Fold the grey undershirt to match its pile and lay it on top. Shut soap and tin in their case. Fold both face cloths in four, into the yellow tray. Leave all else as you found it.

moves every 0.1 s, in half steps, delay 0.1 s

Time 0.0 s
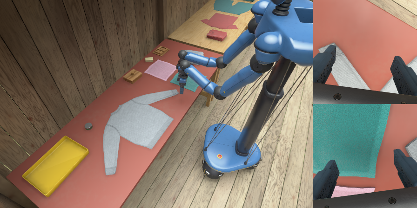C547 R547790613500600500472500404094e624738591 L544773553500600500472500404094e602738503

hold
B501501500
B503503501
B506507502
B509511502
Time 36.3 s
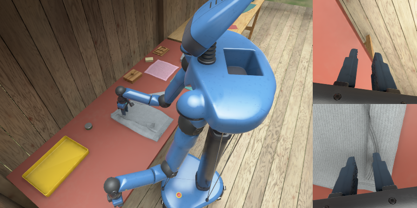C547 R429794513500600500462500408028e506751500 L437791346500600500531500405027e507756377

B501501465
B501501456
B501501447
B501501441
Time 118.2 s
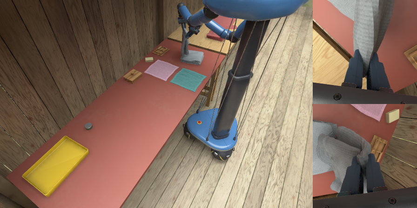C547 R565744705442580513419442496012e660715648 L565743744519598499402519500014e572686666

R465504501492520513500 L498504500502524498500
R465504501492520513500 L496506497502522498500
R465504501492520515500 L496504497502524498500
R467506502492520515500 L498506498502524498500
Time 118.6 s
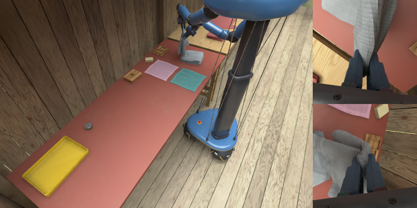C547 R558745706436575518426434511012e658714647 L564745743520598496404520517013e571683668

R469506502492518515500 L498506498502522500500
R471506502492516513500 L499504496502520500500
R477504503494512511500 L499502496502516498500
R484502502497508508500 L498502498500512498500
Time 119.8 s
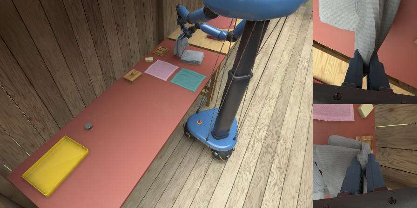C547 R549747707430568523438427527012e655713647 L564746743520598493409521536013e570681669

hold
L502498498
hold
hold
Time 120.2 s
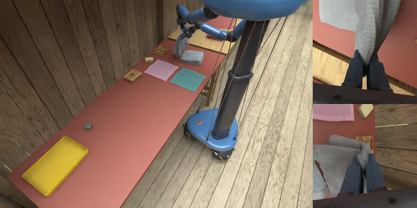C547 R549747707430568523438427527012e655713647 L564746743520598493409521536013e570681669

hold
L500498500502502500500
hold
hold
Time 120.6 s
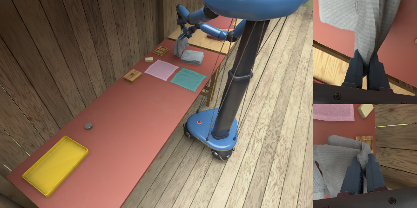C547 R549747707430568523438427527012e655713647 L564746743520598494409521537013e570681669

hold
hold
hold
hold
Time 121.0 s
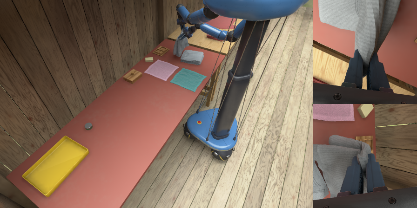C547 R549747707430568523438427527012e655713647 L564746743520598494409521537013e570682668

hold
hold
hold
hold
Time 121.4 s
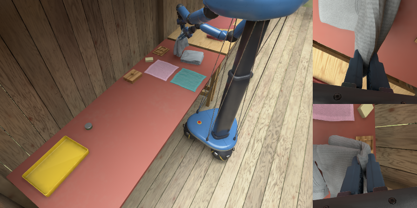C547 R549747707430568523438427527012e655713647 L564746743520598494409521537013e570682668

hold
hold
hold
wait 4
R506504499 L506506503
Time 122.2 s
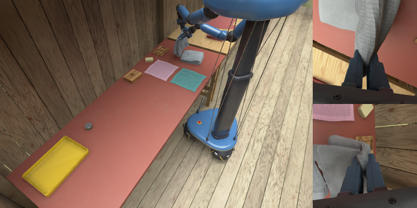C547 R549747707430568523438427527012e655713647 L564746743520598494409521537013e570682668

R510510499 L510512503
R516518500 L516518502500502502500
R520522499 L518522500
R523524495500500502500 L523524497502500502500
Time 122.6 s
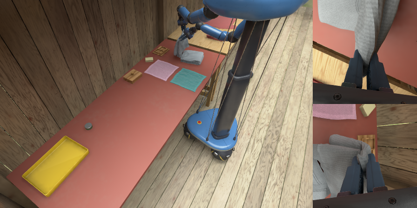C547 R552750707430568523438427527012e657714646 L566750743519598494409520537013e571680669

R525524491502502502500 L525526491502500502500
R528526488 L526526487502502502500
R528524486 L528524488502500502500
R526524487502500502500 L528524488500500502500
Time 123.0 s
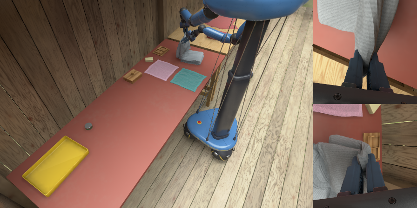C547 R557756705430567524438426527012e662717643 L572756741518598494409518538013e575685667

R526526487 L528524488499502504500
R528526488502502500500 L528526488
R528526490502502500500 L526526489502500502500
R526526489 L526526489502500502500
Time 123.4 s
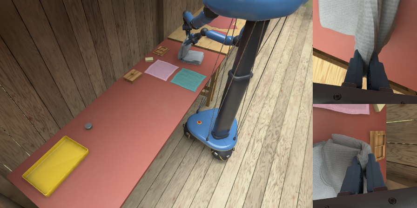C547 R563761702430566526439425526012e668720639 L578761739515599494409516538013e579690664

R524526487502502502500 L526526489
R524526487 L526528489500500502500
R526526489502500500500 L526526489501500504500
R528528490502500500500 L526526489
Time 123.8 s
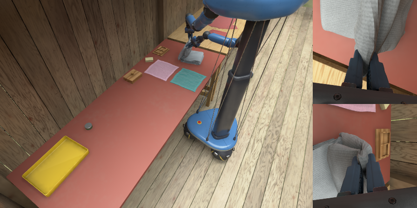C547 R569767700430566527440424525012e673722635 L583768736514599495408515537013e582693662

R526526487 L526526489
R526526487502502500500 L526526489500502502500
R526526489 L526526489501502504500
R528526488 L528526490501500504500
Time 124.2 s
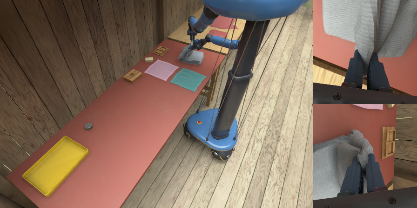C547 R575774698430565529440424524012e677723632 L589774734512599495408513538013e585696660

R528524488502502500500 L528524488501500504500
R528524488 L528522490
R528524488 L528524490502500502500
R528524490502500500500 L528524488501500504500
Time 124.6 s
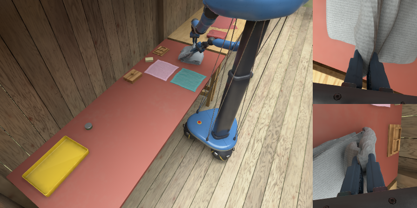C547 R581779695430565530440424524012e682724628 L595779732509600496408510538013e589698658

R528524490 L528524488501500504500
R528524488500502498500 L528522490501502504500
R528522488 L530522488501502504500
R528522488502502500500 L528522488503500505500
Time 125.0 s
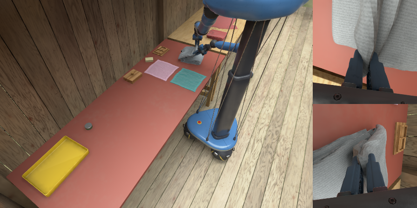C547 R587785693431565531439424523012e686725625 L601785729506600497408507538013e592700656

R526518489 L524520489
R521516491 L519514493502500502500
R515510494500500498500 L515510496
R509506495500500498500 L508506497500500502500
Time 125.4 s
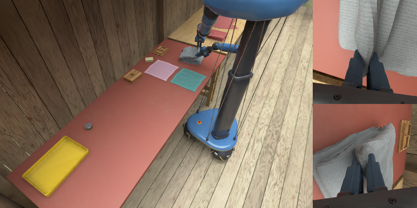C547 R592788691431565532439424523012e690725622 L606789727503600498407504538013e595701654

hold
hold
hold
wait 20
R502502498 L504500499
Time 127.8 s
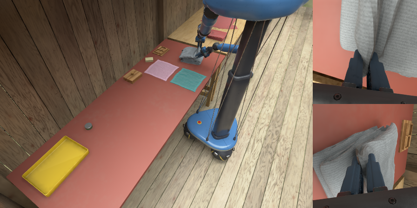C547 R593789690431565532439424522012e690725622 L607789727503600498407503537013e596701654

R505504497 L506502497
R507508495502502500500 L509506493
R509508493 L511508491502502502500
R511508491 L513508492
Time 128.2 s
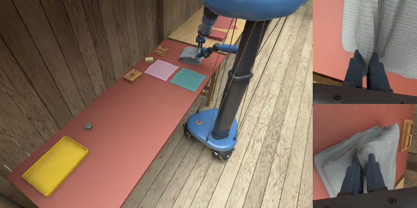C547 R594790690432565533439424522012e691725621 L608790726502600498407503538013e597701654

R511508493 L513508492500500502500
R513508494 L513510492
R513506494 L513508494
R511504495 L511506495
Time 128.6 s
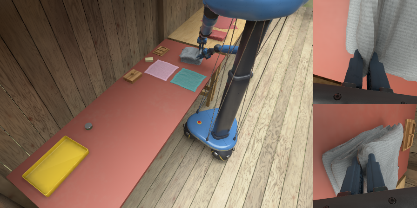C547 R596792688432565533439424522012e693725620 L611792724501600498407502538013e598702653

R506502497 L508504497
L504502499
R502498498
hold
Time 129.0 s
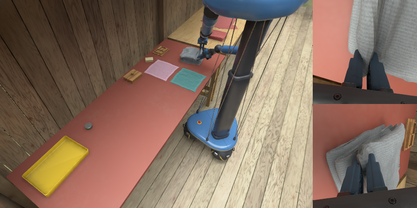C547 R598793688432565533439424522012e694725619 L612793724501600498407502538013e599702653

hold
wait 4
R498498500500500500509 L502500500502500500507
R496496501500500500514 L504500499502500500515
R496494501 L508498497
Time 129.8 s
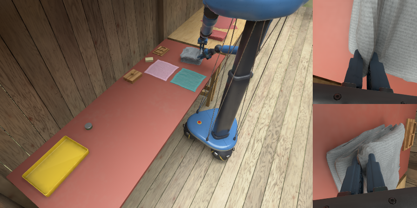C547 R598792688432565533439424522012e694725619 L612793724501600499407501537013e599702653

R498494500500500500519 L513498496500500502530
R507496495 L517494494
R517496492500500500503 L517486492500500500516
R526494489 L517482492
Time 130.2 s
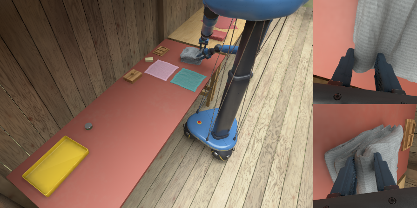C547 R598792688432565533439424522031e694725619 L615792723500600499407500537043e600703651

R530494488 L517478492
R530492488 L513476494
R528488488500500500504 L506474497
R526486489 L502474498
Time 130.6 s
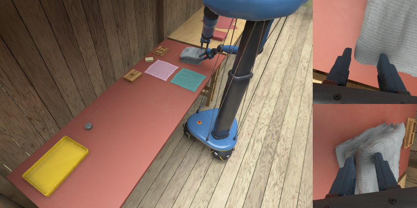C547 R604790685432565533439424522034e699725614 L619788722500600499407501538045e601706648

R525484491 L502474498502500502500
R525482491 L502474500
R522480489 L500472498501500504500
R519478491 L500472498503500506500
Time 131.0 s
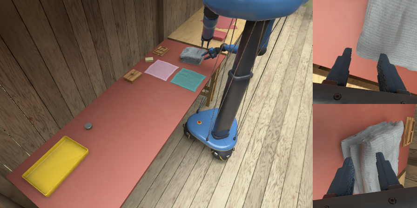C547 R610787683432565533438424522038e703724609 L619782721499600500407499537045e601707645

R519478493 L500476498503500505500
R515482494 L500480500503500505500
R509486495 L500486500
L500492500
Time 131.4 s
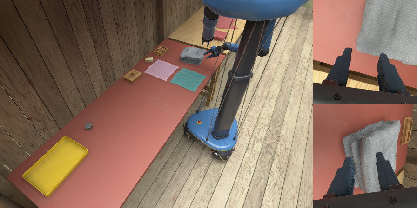C547 R614782681432565533439424522038e706723605 L619776721495600502407495537045e602709643

hold
hold
R520492501503502494503 L486490496502496502503
R543486498504502488505 L473478490501492506505
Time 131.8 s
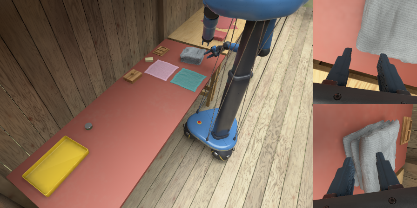C547 R614781681432565533438424522038e707723605 L619776721495600502407494537045e602709643

R563482497504500482500 L460466484501488508500
R579478497507500479504 L450458479501484510508
R589478498507502477500 L441456472503480510500
R591478500506500475500 L436458469503480510500
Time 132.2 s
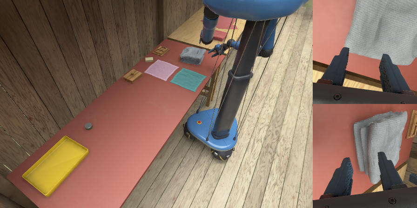C547 R627777681440572536430431520044e710721597 L611769718489599503405489529053e599712639

R586480504502498474500 L434464465503480510500
R580484509499498476500 L437472461505480509504
R575486512499498478500 L435482457507478507500
R575488512497496479500 L436486455507480505503
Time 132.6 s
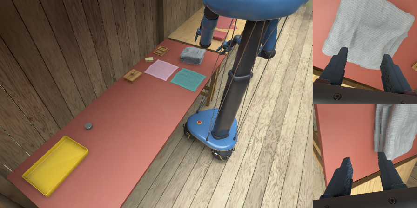C547 R646773681454580537418445518044e708718588 L597761710482598504403481513057e595717630

R573490512497496479500 L436486451507480505500
R571490514497496479500 L434488449507480505500
R571492516495496481500 L435488447507480505500
R568492517495496481500 L433488444508480503504
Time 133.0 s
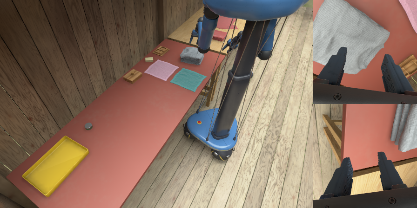C547 R662770684465587534411458516044e700718586 L582758700477597507403478497060e590721619

R566492517495494481500 L432490440508480503500
R564492517495494481500 L432492438506480503500
R562492519495494481500 L432492436506478503500
R560494520495494481500 L431492432508478503503
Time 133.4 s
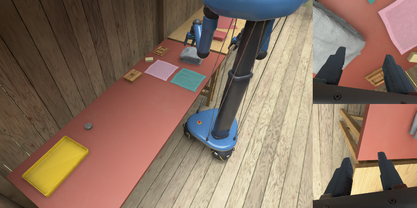C547 R677769688476593529405471514044e694720591 L567755687475596509405477481064e587724606

R558494520493494481500 L431494430508480503500
R556494522493496481500 L431494426508480503500
R551496523492496483500 L430494424508480501500
R547496525492494485500 L430496422508480501500
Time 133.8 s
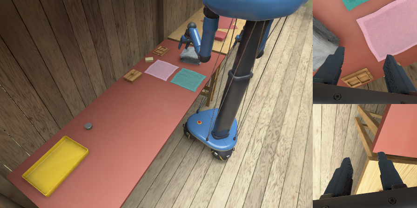C547 R690767692488596524402485511044e691723599 L552754671472595510410477464067e588725592

R543498526492494485500 L434498422506480501500
R535498525494494485500 L439498427504482501503
R528498520495496489500 L452498441504486501500
R518498515495498491500 L464500455502490500500
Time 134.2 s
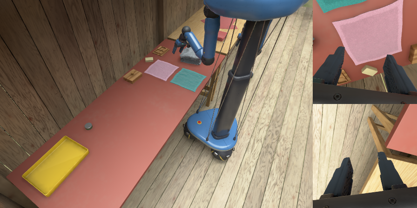C547 R699767698498598518400497507044e691725609 L537753654471595511416480450067e594725583

R509500507 L481500477502494500500
L495500493
hold
L500500500
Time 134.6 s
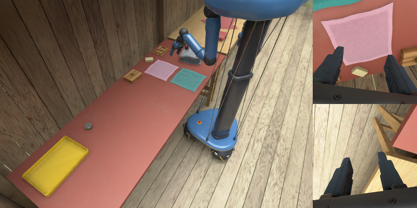C547 R701767700502599516400501506044e692725613 L533753648470595512418481445070e597724582

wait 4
L498500502
hold
L500500500
hold
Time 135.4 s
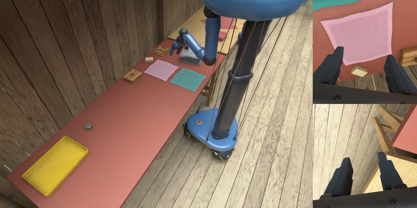C547 R701767700502599516400501506044e692725612 L532753648470595511418481446070e596724582

hold
L480492497500494500500
L456482496502488498503
L434472493506482497500
L418466491506478497500
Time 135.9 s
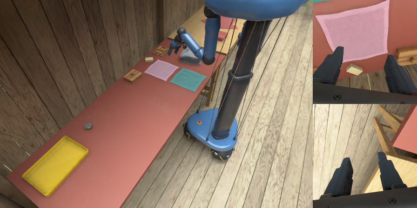C547 R701767699502599516400501506044e692725612 L526751647470595511422482440070e595725586

L405462487506476497500
L401460482506476497500
L403462474506476497500
L410466467506476497503
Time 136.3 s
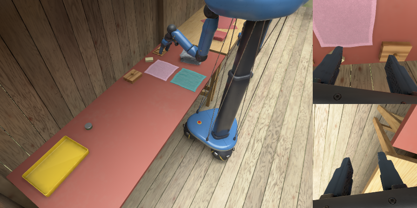C547 R701767700502599516400501506044e692725612 L505742644471595511433488426073e582725597

L421470459505478497500
L430474452504482499500
L441478441504484499500
L449482432502486498500
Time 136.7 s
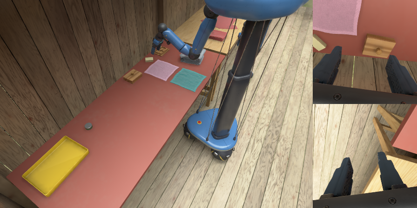C547 R701767700502599516400501506044e692725612 L488736634472595510445493417076e568723602

L451486429502488498500
L451488429502488498500
L452488425502486498500
L450488424502488498500
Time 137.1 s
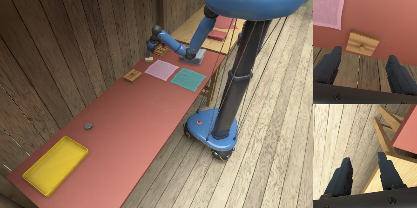C547 R701767700502599516400501506044e692725612 L477733619473596510454496411076e560721599

L448488422500488498500
L448488420500490498500
L447490418502490498500
L445490416502490498500
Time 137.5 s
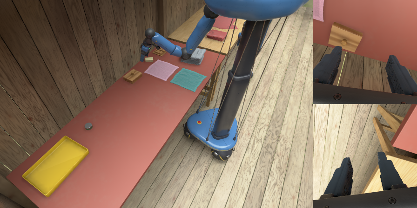C547 R701767700502599516400501506044e692725612 L466731601474596509461498408076e550717595

L445492414500492498500
L443492413500492500500
L442494411500494500500
L444494411500494498500
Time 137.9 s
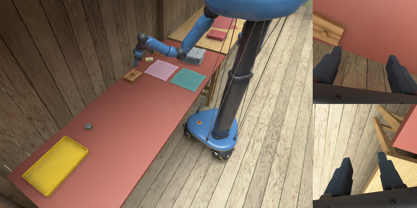C547 R701767700502599516400501506044e692725612 L453729582474596509467500406076e540711587

L445494414
L448496420498498500500
L458498436
L470498453
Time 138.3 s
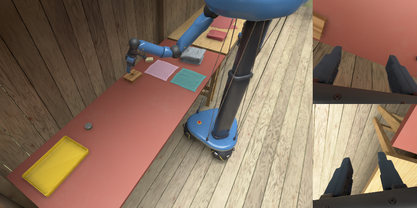C547 R701767699502599516400501506044e692725612 L441728564476597508469500405076e529702578

L485498476
L495498495
hold
L502500502500498500500
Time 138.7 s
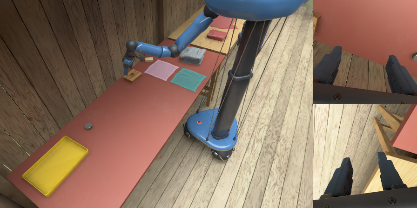C547 R701767699502599516400501506044e692725612 L438728559476597508469500405076e525698575

L502500500
hold
E502500
E516498
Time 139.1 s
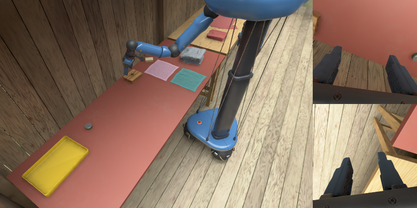C547 R701767700502599516400501506044e692725612 L439728559476597508470500405076e526698575

E542493
E574488
E605483
E629480
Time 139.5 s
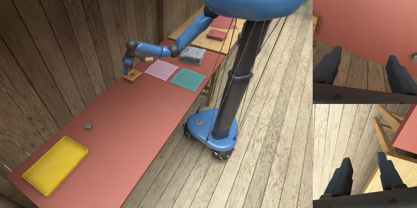C547 R701767700502599516400501506044e692725612 L439728559475597508470500405076e526698575

E643478
E644478
E633480
E611483
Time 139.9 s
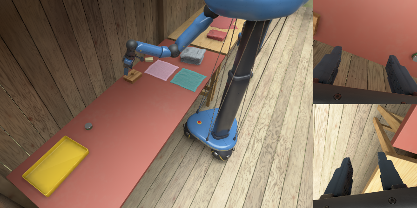C547 R701767700502599516400501506044e692725612 L439728559476597508470500405076e526698575

E580488
hold
hold
hold
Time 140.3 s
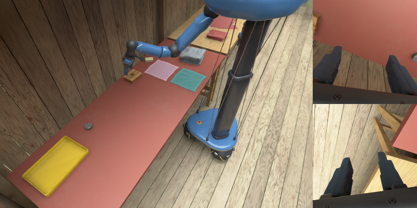C547 R701767700502599516400501506044e692725612 L439728559476597508470500405076e526698575

hold
hold
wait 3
B498501499
B496503498
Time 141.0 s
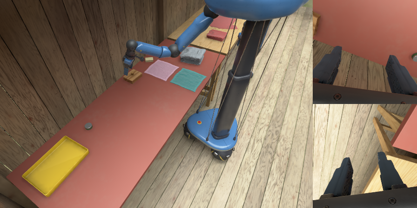C547 R701767700502599516400501506044e692725612 L439728559475597508470500405076e526698575

B493506497
B490509497
B487511496
B484513495
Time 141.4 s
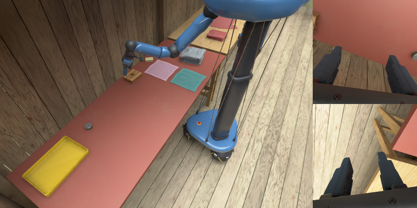C547 R701767695502599516400501507044e690725609 L437728557475597508469500405076e524698573

R499498498 B482515494
B480516493
B478518492
B475520492
